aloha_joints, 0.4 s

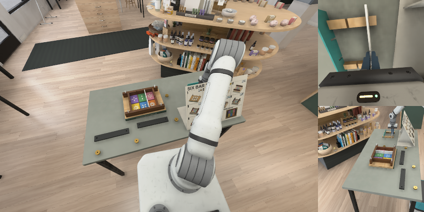R joints 31 52 84 0 44 54, 593 -319 861, 0 0 -100, -100 -9 0, 3. Torso joints 540. Base. Camera -4 137 1563, 59 -11 -80, -18 -98 0
[0.538, 0.908, 1.473, -0.004, 0.759, 0.949, 0.03, 0.540, 0.000, 0.000, 0.000]

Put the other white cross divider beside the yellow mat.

[0.536, 0.842, 1.484, -0.003, 0.813, 0.947, 0.00, 0.540, 0.000, 0.000, 0.000]
